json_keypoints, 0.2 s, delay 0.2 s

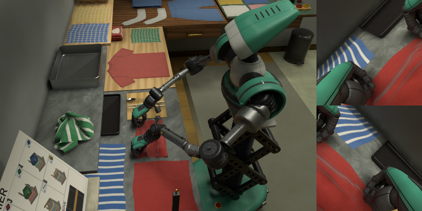R 554 -108 14, -1 -1 -100, 98 20 -1, 0, tips 16 43 122, 21 56 125, 4 54 124, -12 51 122, -27 53 109. L 560 86 15, -3 0 -100, -98 22 2, 0, tips 15 -46 122, 21 -55 125, 4 -55 124, -13 -53 122, -27 -55 110. Base. Camera 544 1078 1210, -6 -75 -66, -100 8 0
{"right": {"points": [554.9, -106.9, 134.5, 544.0, -109.5, 14.6, 563.6, -105.6, 14.4], "thumb": [16.1, 42.9, 122.5], "index": [20.9, 55.7, 125.1], "middle": [3.9, 54.4, 123.9], "ring": [-12.0, 51.3, 121.7], "little": [-27.4, 53.3, 109.4]}, "left": {"points": [562.8, 86.3, 135.2, 549.9, 88.0, 15.5, 569.4, 83.6, 15.0], "thumb": [14.7, -45.6, 122.0], "index": [20.8, -55.0, 124.7], "middle": [4.3, -54.5, 123.8], "ring": [-12.6, -52.8, 121.7], "little": [-27.5, -55.0, 109.5]}, "base": [0.0, 0.0, 0.000]}

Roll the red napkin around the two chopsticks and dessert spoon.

{"right": {"points": [554.5, -107.5, 127.7, 542.3, -110.7, 8.0, 561.9, -106.8, 7.5], "thumb": [16.8, 52.1, 119.0], "index": [20.6, 48.6, 122.9], "middle": [4.0, 52.9, 123.3], "ring": [-12.1, 51.3, 121.7], "little": [-27.5, 53.7, 109.4]}, "left": {"points": [564.0, 86.5, 150.0, 545.4, 89.6, 30.4, 576.0, 82.7, 29.6], "thumb": [14.7, -33.6, 124.5], "index": [20.7, -60.2, 125.8], "middle": [4.3, -59.4, 125.1], "ring": [-12.6, -60.9, 121.6], "little": [-27.5, -61.9, 109.5]}, "base": [0.1, -0.1, 0.000]}
